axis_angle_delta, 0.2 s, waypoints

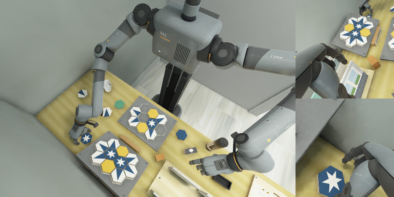R 721 -205 957, 0 -1 -100, 100 -8 0, 53, tips 17 -1 124, 28 93 125, 6 44 75, -13 40 67. L 466 400 1167, 3 -5 -100, -77 64 -5, 53, tips 17 0 124, 28 -94 125, 6 -44 75, -13 -40 67. Base. Camera 649 210 1845, -39 -26 -89, -60 80 3

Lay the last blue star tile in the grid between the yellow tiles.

right position: -0.2 0.4 -1.7; rotation: -0.14 -0.95 -0.29 0.3; gripper: 5.2; thumb: 0.0 -0.1 0.0; index: 0.0 0.0 0.0; middle: 0.0 0.0 -0.1; ring: 0.0 0.0 0.0
left position: -0.1 -0.1 0.0; gripper: 5.2; thumb: 0.0 0.0 0.0; index: 0.0 0.0 0.0; middle: 0.0 0.0 -0.1; ring: 0.0 0.0 0.0
base: 0.0 0.0 0.0
